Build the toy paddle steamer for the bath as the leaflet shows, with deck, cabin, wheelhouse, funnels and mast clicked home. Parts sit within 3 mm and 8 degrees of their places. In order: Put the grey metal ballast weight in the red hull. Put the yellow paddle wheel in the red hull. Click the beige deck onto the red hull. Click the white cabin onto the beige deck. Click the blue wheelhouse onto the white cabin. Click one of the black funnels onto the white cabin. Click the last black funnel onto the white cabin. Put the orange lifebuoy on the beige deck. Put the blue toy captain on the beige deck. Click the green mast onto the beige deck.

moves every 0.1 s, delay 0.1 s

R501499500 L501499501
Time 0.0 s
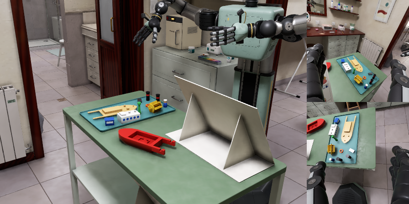C522 R492587695461574445434519572126t500425645i523574647m500574647r477574647e553551800 L566558594401511510508487599126t500576645i523426647m500426647r477426647e710530571

B502499496
B506496486
B511493473
B517489460
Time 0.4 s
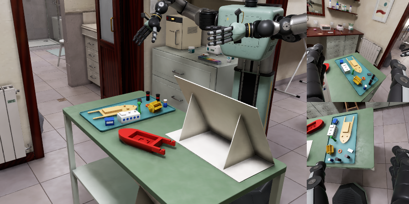C522 R490587700459574446437519575126t500425645i523574647m500574647r477574647e554551802 L560558596402511514513487598126t500576645i523426647m500426647r477426647e702530567

B522486449
L498500500 B526483439
B528481432
B530479426
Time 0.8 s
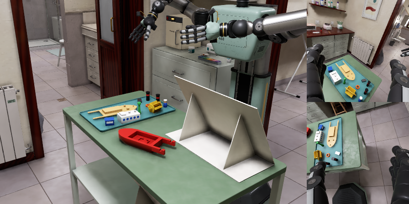C522 R480587723450574455451519585126t500425645i523574647m500574647r477574647e562551812 L531558608406511531530487595126t500576645i523426647m500426647r477426647e666530555

B530479425
B530479426
B529480429
B527481434
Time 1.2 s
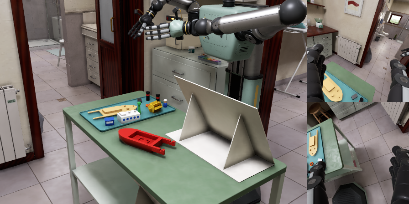C522 R475587755441574467471519594126t500425645i523574647m500574647r477574647e575551823 L498558631415511551550487586126t500576645i523426647m500426647r477426647e619530549

R502499500 B523484443
B519487453
B514491466
B509495479
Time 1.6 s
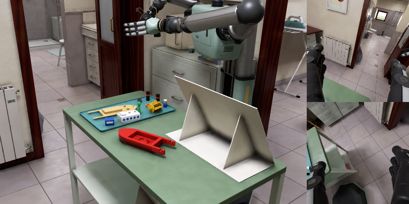C522 R475587775437574475485520597126t500425645i523574647m500574647r477574647e584551828 L480558649423512563562487578126t500576645i523426647m500426647r477426647e589530551

hold
hold
hold
hold
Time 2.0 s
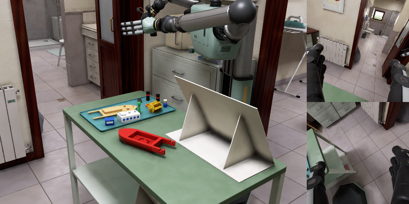C522 R476587777437574476486519597126t500425645i523574647m500574647r477574647e585551829 L480558651424511564563487577126t500576645i523426647m500426647r477426647e585530551

hold
hold
hold
hold
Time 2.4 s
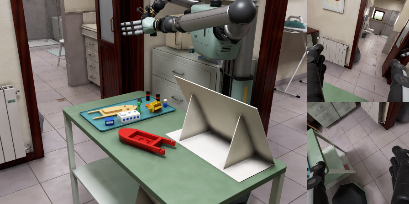C522 R475587777437574476486519597126t500425645i523574647m500574647r477574647e585551829 L479558651424511564563487577126t500576645i523426647m500426647r477426647e585530551

hold
Li500498499r500498499
Li500490495r500490495
Li500486493r500486493
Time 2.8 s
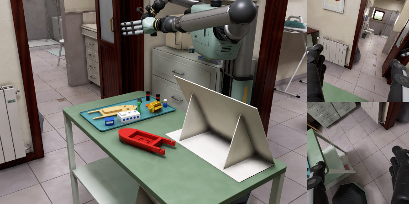C522 R475587777437574476486519597126t500425645i523574647m500574647r477574647e585551829 L479558651424511564563487577126t500576645i523424645m500426647r477424646e585530551

Li500480489r500480489
Li500485491r500485491
Li500487491r500487491
Li500490492r500490492
